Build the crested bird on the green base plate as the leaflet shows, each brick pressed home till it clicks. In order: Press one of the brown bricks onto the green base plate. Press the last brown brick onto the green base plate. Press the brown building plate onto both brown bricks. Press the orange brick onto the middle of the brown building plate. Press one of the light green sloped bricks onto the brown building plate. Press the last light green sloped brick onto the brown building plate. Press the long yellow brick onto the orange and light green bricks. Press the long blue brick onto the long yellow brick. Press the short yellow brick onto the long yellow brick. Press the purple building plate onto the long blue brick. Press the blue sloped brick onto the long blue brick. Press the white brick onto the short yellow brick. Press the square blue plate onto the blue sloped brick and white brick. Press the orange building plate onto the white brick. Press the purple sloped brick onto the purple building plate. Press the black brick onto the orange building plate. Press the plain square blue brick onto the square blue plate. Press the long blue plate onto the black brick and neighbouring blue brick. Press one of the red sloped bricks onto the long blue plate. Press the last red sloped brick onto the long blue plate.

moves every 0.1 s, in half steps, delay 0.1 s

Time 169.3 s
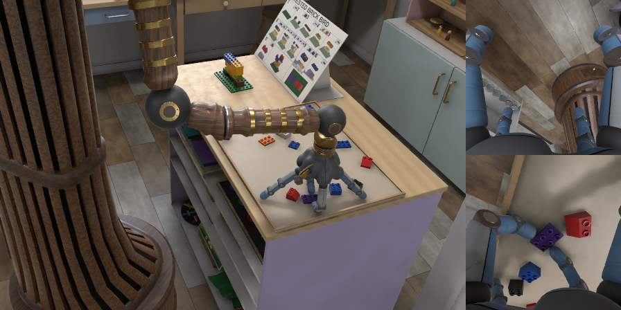C539 R571750514500600500493500600039t500470663i646500658m500530663r354500657e469665500 L330787697500600500586500551196t500610679i610500679m500390679r390500679e378663622

Rt500504497i498500502m500493496r501500501
Rt500501500i500500499m500498500r501500500
Rt500503498i498500502m500495497r501500501
Ri497500503r502500501
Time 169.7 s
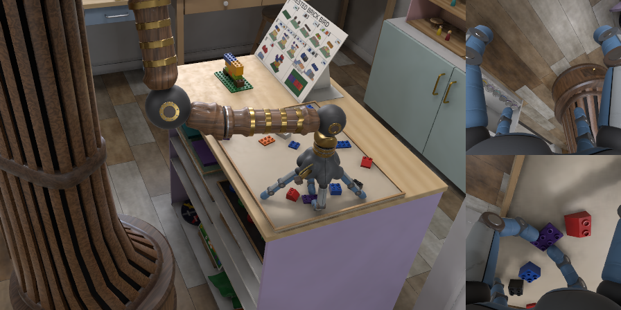C539 R571750514500600500493500600026t500476662i645500659m500523662r356500660e469665500 L330787697500600500586500551196t500610679i610500679m500390679r390500679e378663622

R498494501i495500504r501500500
R498488501i497500502m500495497r501500501
R497478503t500503498i498500501r504500503e496504506
R495470509t500504497i497500503m500494496r505500504
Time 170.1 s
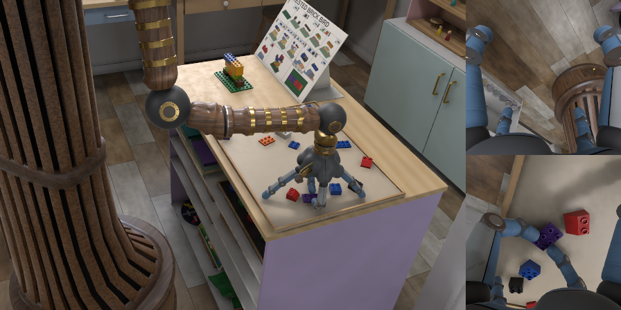C539 R571747515500600500493500600025t500478663i641500662m500522662r358500661e468666501 L330787697500600500586500551196t500610679i610500679m500390679r390500679e378663622

R487464526500502500500t500505497i495500504m500493496
R482462543500504500500m500492495r504500503
R475464564500508500500t500506497i498500501m500491495r504500503
R468468583500510500500t500506496i497500502m500490494r504500503
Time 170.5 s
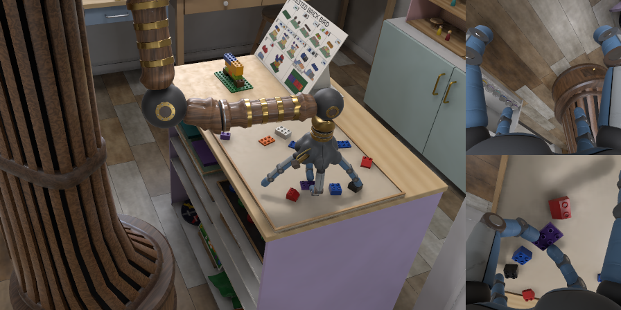C539 R568740522500600500496500600025t500478663i636500666m500522662r363500665e466667504 L330787697500600500586500551196t500610679i610500679m500390679r390500679e378663622

R461472602500514500500
R457476612498518501500t500508495i496500503m500489493r503500502
R457480617499520503500t500508494i497500502m500488492r503500502
R457484618501520502500t500509494i497500502m500487492r503500502
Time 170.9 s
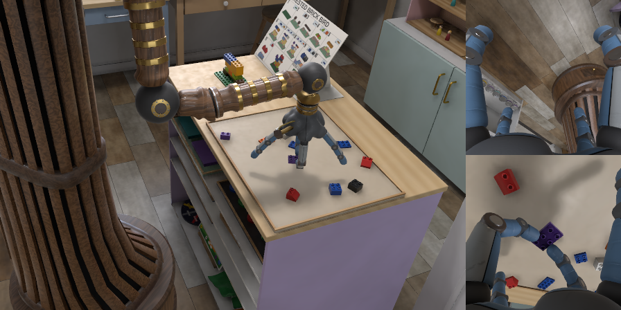C539 R560735545501600499508501600025t500478663i633500668m500522663r367500668e461670512 L330787697500600500586500551196t500610679i610500679m500390679r390500679e378663622

R457484618501522502500
R455484617503524501500t500510493i497500502m500485490r503500502
R455484617503524501500
R457486617501524502500t500511492i496500502m500483488r504500502
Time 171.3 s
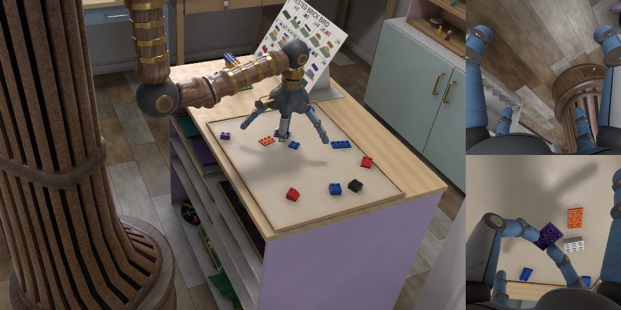C539 R550732572501600500526500597024t500478663i630500670m500522663r370500670e460671519 L330787697500600500586500551196t500610679i610500679m500390679r390500679e378663622

R457484618501526502500
R457484617501526502500t500512491i497500502m500482487r503500502
R457486617501526502500
R457484617501528502500t500513491i497500502m500481486r503500502
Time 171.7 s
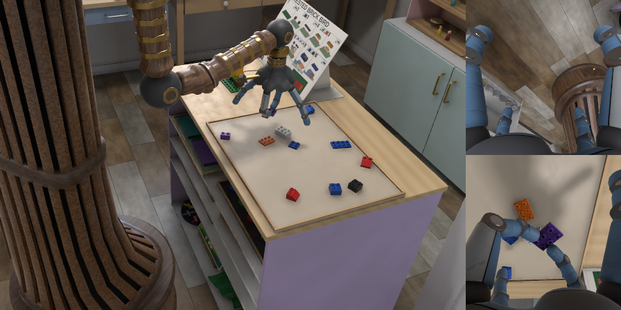C539 R541728598500600500545500589024t500478663i626500672m500522663r373500672e460672532 L330787697500600500586500551196t500610679i610500679m500390679r390500679e378663622

R457484617502528499500
R457484617501526497500t500514490i497500501m500479485r503500501
R457484617500526500500
R457484617501526502500t500515489i497500501m500478484r503500501
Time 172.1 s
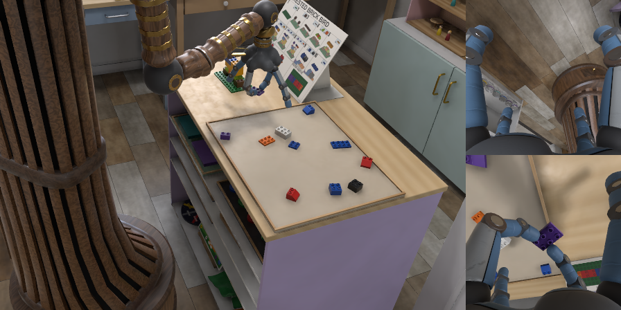C539 R530725628500600499565500576024t500478663i623500674m500522663r377500674e460671553 L330787697500600500586500551196t500610679i610500679m500390679r390500679e378663622

R457484617502526499500t500515488i497500502m500477482r503500502e486480594
R458484616502524499500
R457484617502522499500t500516488i496500502m500476482r504500502
R458482616502522499500
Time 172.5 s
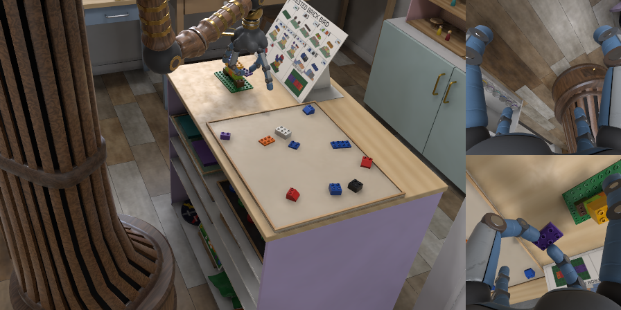C539 R522722651500600500577500564024t500478663i620500675m500522663r380500675e458667569 L330787698500600500586500551196t500610679i610500679m500390679r390500679e378663622

R457484617500520500500
R458488614500518500500t500515488i498500501m500477482r502500501
R462492603502516499500
R468498589504512498500m500478483
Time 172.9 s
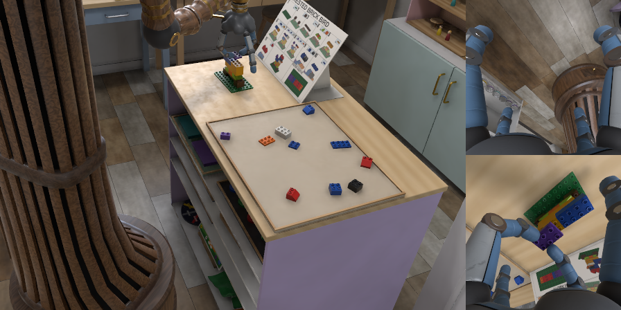C539 R513720677500600498586501551024t500478663i617500677m500522663r383500677e455658589 L330787698500600500586500551196t500610679i610500679m500390679r390500679e378663622

R475506571504508498500t500514489
R480514553503506501500
R488520532
R494522516
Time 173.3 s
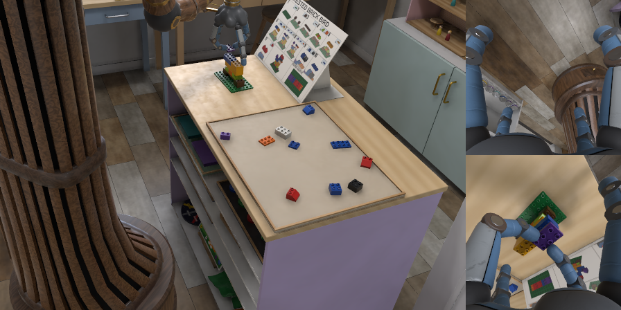C539 R507722693500600499589501545024t500478663i616500677m500522663r384500677e455650602 L330787698500600500586500551196t500610679i610500679m500390679r390500679e378663621

R499518503502500499500
R502508499
R500502496
R500500496
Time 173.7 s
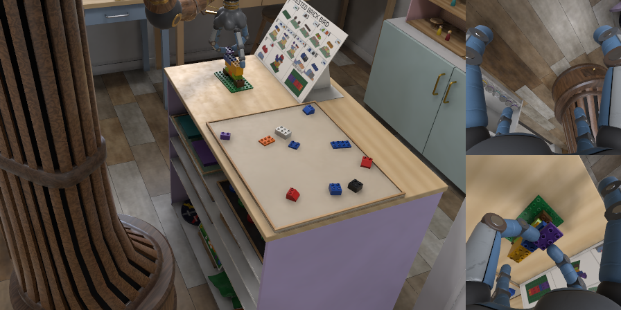C539 R507726694500600499589500545024t500478663i616500677m500522663r384500677e455649604 L330787698500600500586500551196t500610679i610500679m500390679r390500679e378663621

hold
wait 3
R502500495
hold
R503498497
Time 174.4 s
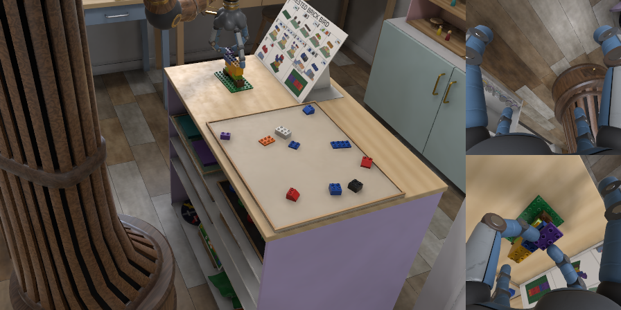C539 R507726694500600500589500545024t500478663i616500677m500522663r384500677e455650603 L330787698500600500586500551196t500610679i610500679m500390679r390500679e378663621

hold
hold
R501502497503500503500
R501506497506500504500
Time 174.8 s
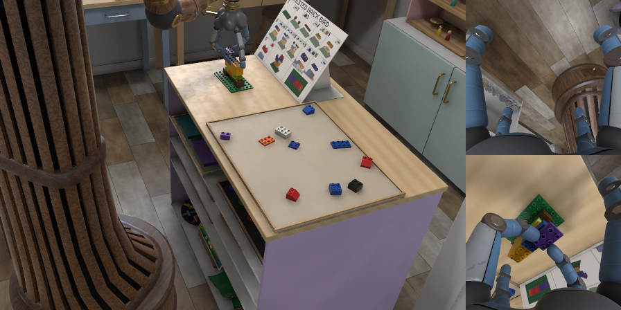C539 R507726694500600500589500545024t500478663i616500677m500522663r384500677e456650603 L330787698500600500586500551196t500610679i610500679m500390679r390500679e378663622

R500508496505500502500
R501506497
R501506497
R499506498
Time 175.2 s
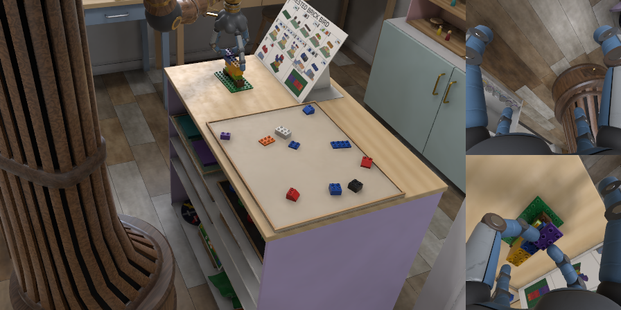C539 R507728694498600503589500545024t500478663i616500677m500522663r384500677e456651602 L330787698500600500586500551196t500610679i610500679m500390679r390500679e378663622

R499508498
R498512496
R498514496t500515488m501477482
R500516496
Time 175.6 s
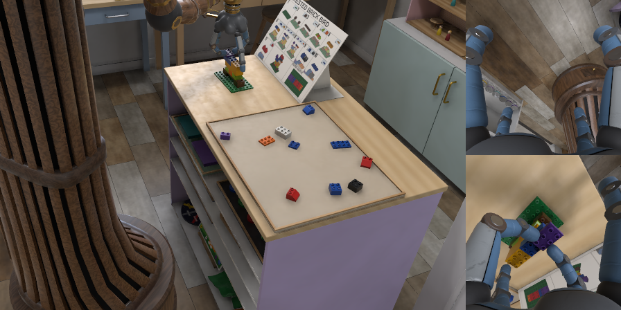C539 R507728694499600503589500545024t500478663i616500677m500522663r384500677e456650602 L330787697500600500586500551196t500610679i610500679m500390679r390500679e378663622

R501514497t500516488m500476482
Rm500475481
Rt500517488
hold
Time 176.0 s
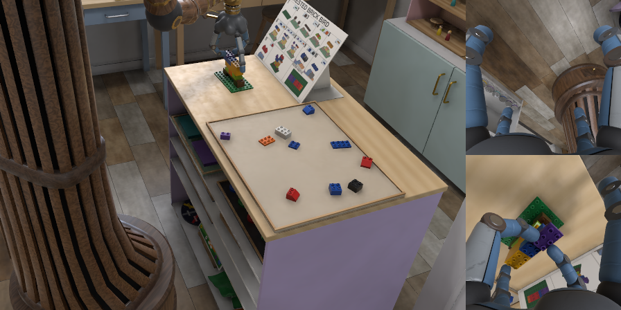C539 R507729694499600503589500545025t500478662i616500677m500522662r384500677e456650602 L330787697500600500586500551196t500610679i610500679m500390679r390500679e378663622

hold
R498508496t500509495m500486492
R498502496t500500499m500499500
R498500496t500499500m500501500
R498498496t500498500m500502500
R498496496t500497500m500503500
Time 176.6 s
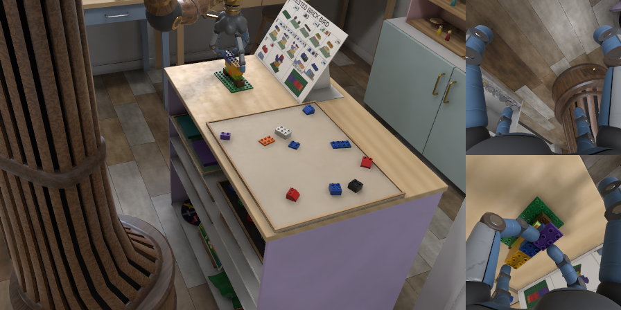C539 R507729694498600503589500545025t500477662i616500677m500522663r384500677e456651602 L330787698500600500586500551196t500610679i610500679m500390679r390500679e378663622

Rt500496500i502500499m500504500r498500499
Rt500494500i515500492m500507500r485500492
R501498497t500495500i517500491r483500491
Ri519500488r483500490
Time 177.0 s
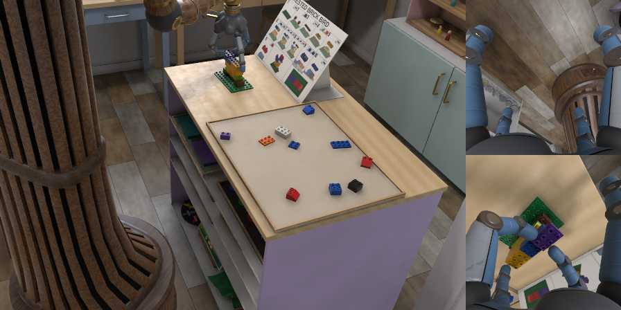C539 R507729694498600503589500545034t500473663i620500675m500527662r380500675e456651602 L330787698500600500586500551196t500610679i610500679m500390679r390500679e378663621

Ri516500489r484500489
R501492497i513500490r487500490
R502482495
R509476487r496500496
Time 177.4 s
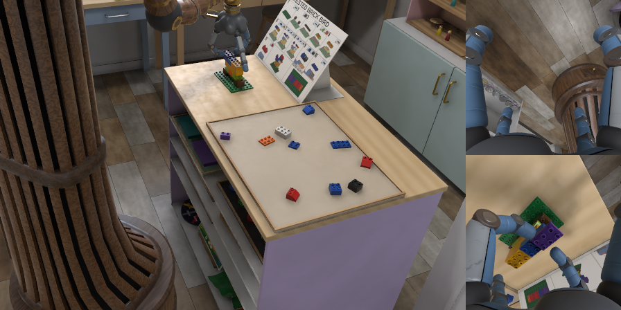C539 R507728694498600503589500545041t500470662i642500661m500531663r359500662e456651602 L330787698500600500586500551196t500610679i610500679m500390679r390500679e378663622

R524470476i502500498r498500498e501500502
R542472463r498500498
R556476450r496500496
R573482438
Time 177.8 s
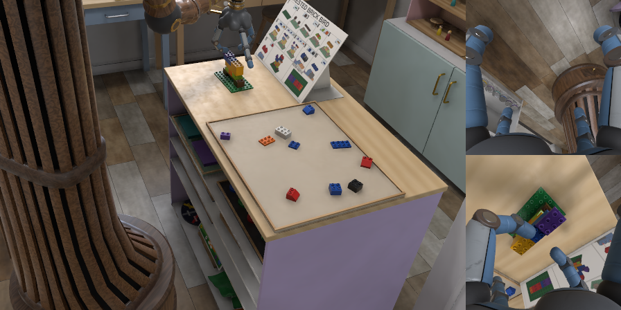C539 R512722690499600503589500545041t500470662i645500658m500531663r357500660e456652600 L330787698500600500586500551196t500610679i610500679m500390679r390500679e378663621

R584488429
R590494422500496500500r497500497
R591496421497488499500r497500497
R590496422497470499500
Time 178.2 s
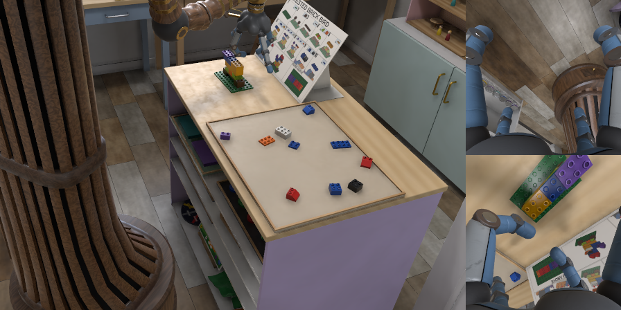C539 R530720675498600503589500546041t500470662i646500657m500531663r357500660e462655594 L330787698500600500586500551196t500610679i610500679m500390679r390500679e378663621

R590498422497448499500
R586498423497434497500r497500497
R581498428498428495500e542500485
R579498433498424495500
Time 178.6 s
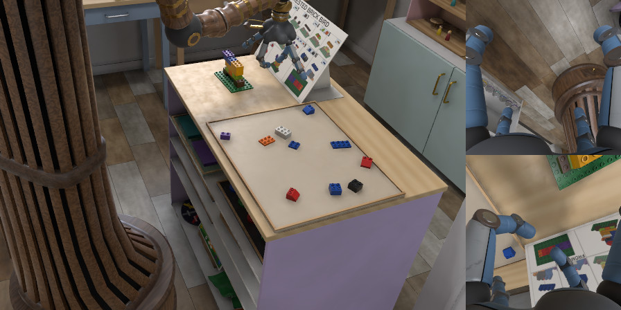C539 R550719658498600501566501575041t500470662i646500657m500531663r358500661e472657589 L330787697500600500586500551196t500610679i610500679m500390679r390500679e378663622

R576500435498422495500r497500497
R573508434498424495500
R575516433500424496500r497500497
R570528437500428496500r497500497
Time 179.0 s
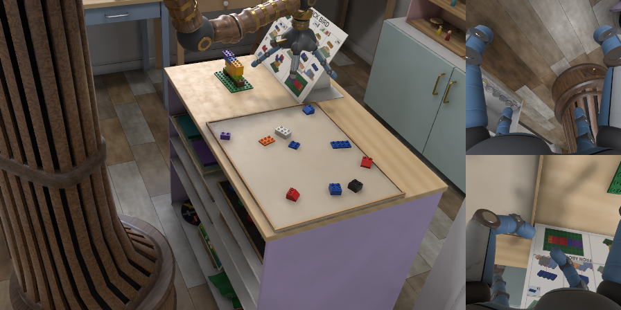C539 R570721641502600500505500600041t500470662i646500657m500531663r360500663e483658582 L330787697500600500586500551196t500610679i610500679m500390679r390500679e378663622

R559542447500440496500r494500494
R540552462502454495500
R521554479502466495500r493500494
R507546492501480497500
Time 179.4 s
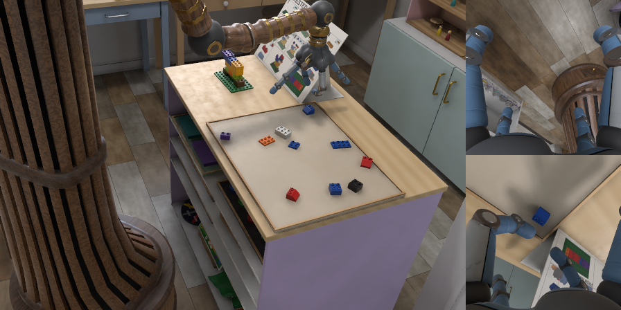C539 R581729632503600501466500594041t500470662i646500657m500531663r360500663e488658578 L330787697500600500586500551196t500610679i610500679m500390679r390500679e378663622

R499534498501490497500r497500497
R497522499r497500497
R496514500r497500497
R498504501
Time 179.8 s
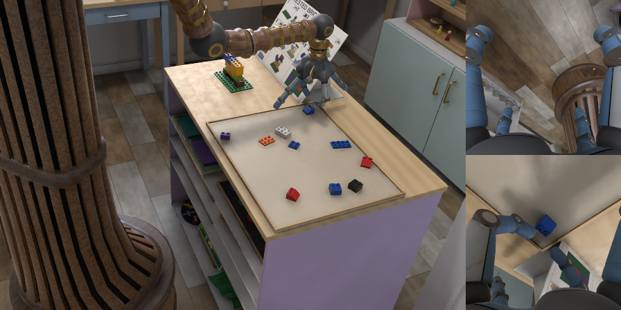C539 R582738631505600502456500590041t500470662i646500657m500531663r358500661e489658577 L330787697500600500586500551196t500610679i610500679m500390679r390500679e378663622

hold
Rr495500496
hold
Rr498500498
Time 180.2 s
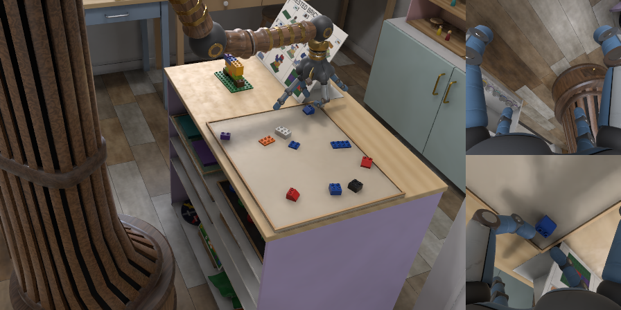C539 R582739631505600502457500590041t500470662i646500657m500531663r356500660e489658577 L330787697500600500586500551196t500610679i610500679m500390679r390500679e378663622

hold
hold
R496498500
hold
hold
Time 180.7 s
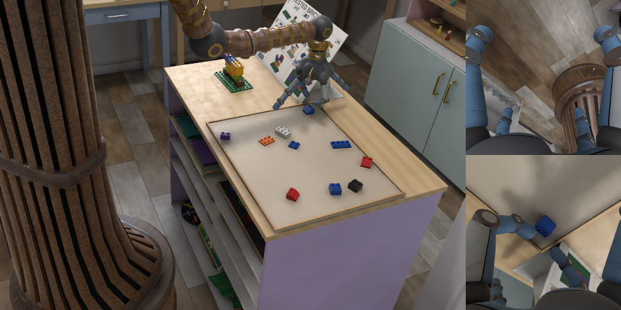C539 R582739631505600502457500590041t500470662i646500657m500531663r354500657e489658577 L330787697500600500586500551196t500610679i610500679m500390679r390500679e378663622

hold
R498512496
R498526495
R498532495
R497530497t500501500m500498500
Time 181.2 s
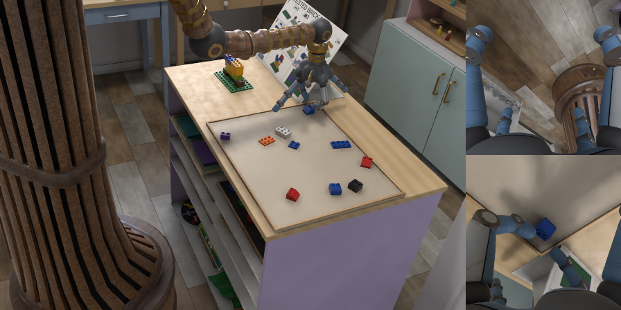C539 R582742631505600502457500590041t500470662i646500657m500531663r354500657e489658577 L330787697500600500586500551196t500610679i610500679m500390679r390500679e378663622

R497522499t500502499i499500501m500496498r502500501
R497512499t500501500i499500500m500499500r501500500
R499504498t500503499i498500502m500496498r502500501
Rt500500501i501500499m500501501r498500499
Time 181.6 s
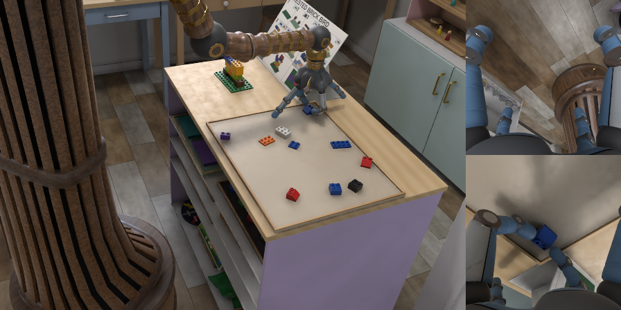C539 R582748630505600502457500590037t500471662i645500658m500528662r356500658e490658577 L330787697500600500586500551196t500610679i610500679m500390679r390500679e378663622

Rr499500500
R497498499r499500499
Rt500502501m500498501
Rt500508500m500492500
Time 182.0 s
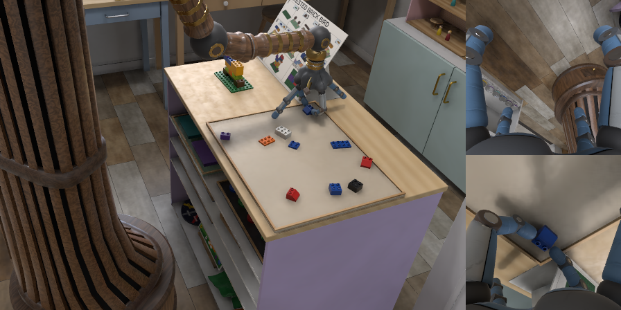C539 R582748630505600502457500590038t500471663i646500657m500529662r354500658e490658576 L330787697500600500586500551196t500610679i610500679m500390679r390500679e378663622

Rt500512500m500488500
Rt500504497i498500502m500493496r502500502
Rt500508492i493500506m500486489r504500504
Rt500514487i493500506m500477480r507500506
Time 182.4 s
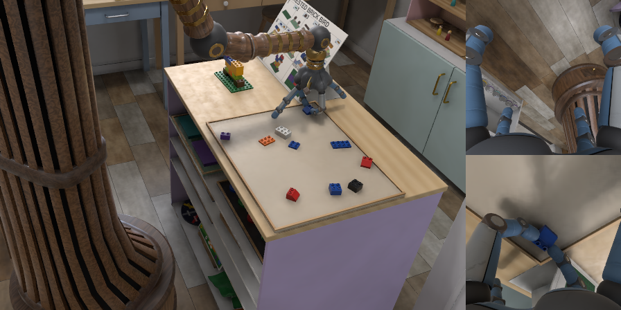C539 R582747630505600502457500590027t500477664i646500657m500524665r355500657e490658576 L330787697500600500586500551196t500610679i610500679m500390679r390500679e378663622

R500498500i492500506r508500506
R500492500t500515489i492500506m500478483r508500506
R497486499i492500506r508500506
R497478497i492500505r508500505
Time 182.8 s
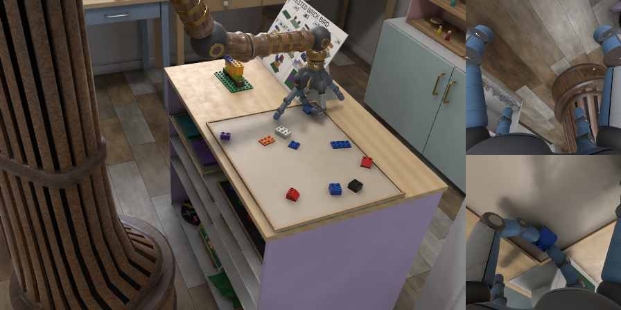C539 R582747631505600502457500590025t500478662i637500665m500523662r363500664e490658577 L330787697500600500586500551196t500610679i610500679m500390679r390500679e378663622

R496470500500502500500i492500505r508500505
R490454502500506500500i492500505r508500505
R481444502500510500500i492500505r508500505
R458440504500520500500i491500505r509500505e468510502
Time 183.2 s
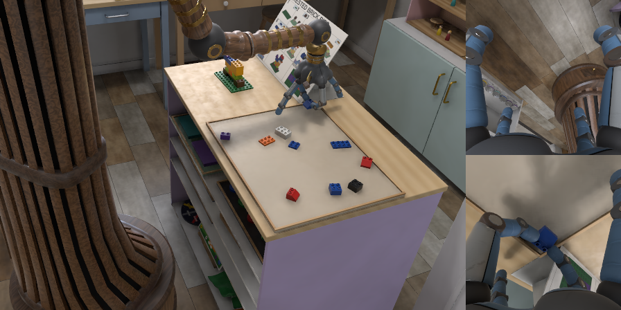C539 R581740631505600502459500591025t500478662i627500671m500523662r373500671e488659576 L330787697500600500586500551196t500610679i610500679m500390679r390500679e378663622

R433440508499530503500i494500503r509500504
R409452522499540503500
R395466535498550501500i497500501r504500502
R394472553498558501500
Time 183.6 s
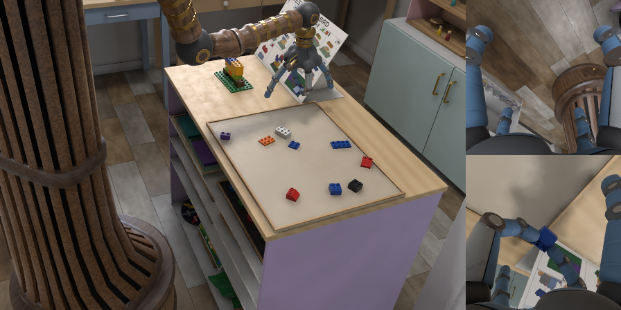C539 R567728634505600501479500598025t500478662i619500676m500523662r383500676e478663573 L330787697500600500586500551196t500610679i610500679m500390679r390500679e378663622

R401472567501562502500
R408472577501566502500
R412472582499566503500
R416470587499566503500
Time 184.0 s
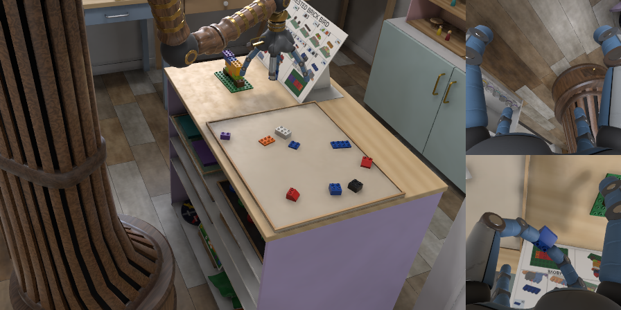C539 R546722648506600499526500596025t500478662i616500677m500523662r384500677e469664575 L330787697500600500586500551196t500610679i610500679m500390679r390500679e378663622

R419472588501564502500
R420474589501560502500e471472566
R421480587501554502500
R428490579501546502500
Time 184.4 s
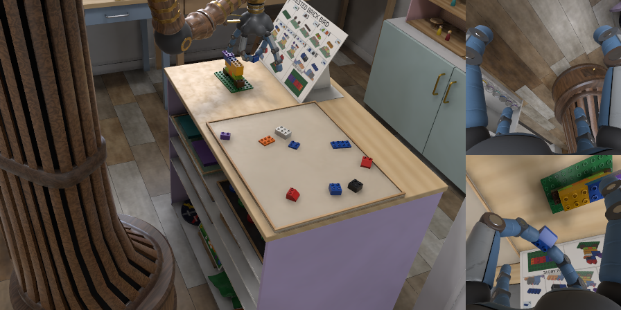C539 R528716667504600496569500572025t500478662i616500677m500523662r385500677e463659587 L330787698500600500586500551196t500610679i610500679m500390679r390500679e378663622

R440502567502536499500
R455516551502526499500
R467528535503518501500
R483532516501510502500
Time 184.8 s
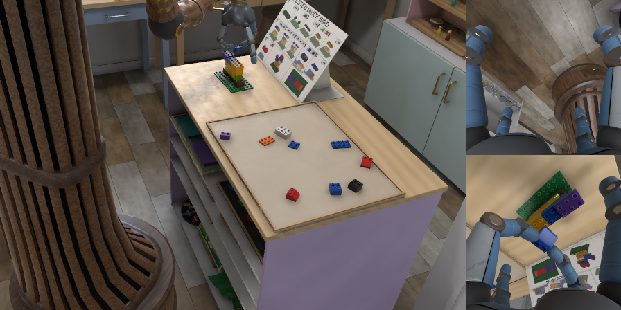C539 R514717683503600495587500549025t500478662i616500677m500523662r385500677e458654597 L330787698500600500586500551196t500610679i610500679m500390679r390500679e378663621

R494528505
R500518500
R500508496
R500502496502500499500
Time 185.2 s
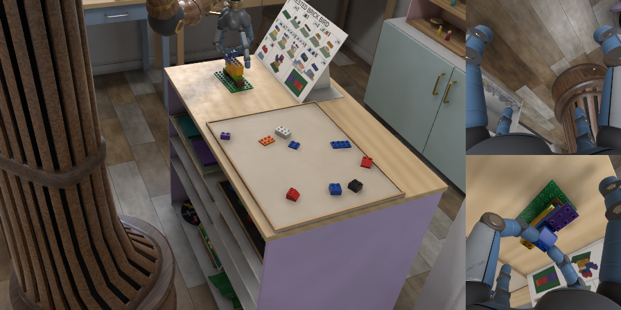C539 R511723686502600494589501545025t500478662i616500677m500523662r385500677e458653599 L330787698500600500586500551196t500610679i610500679m500390679r390500679e378663621

hold
hold
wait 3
R503500497
hold
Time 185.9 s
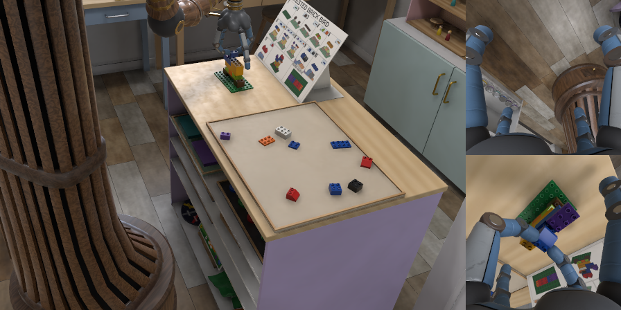C539 R511724686502600495589500545025t500478662i616500677m500523662r385500677e458653598 L330787698500600500586500551196t500610679i610500679m500390679r390500679e378663621

hold
hold
R499504498
R499512498
R500512500
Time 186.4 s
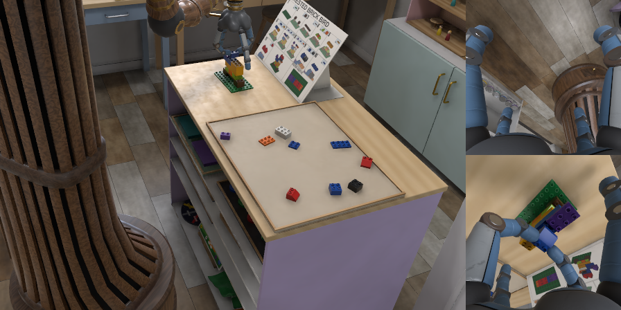C539 R511724686502600495589500545025t500478662i616500677m500523662r385500677e458653598 L330787698500600500586500551196t500610679i610500679m500390679r390500679e378663621

R498506501
R499506498
R499506498
R501508497
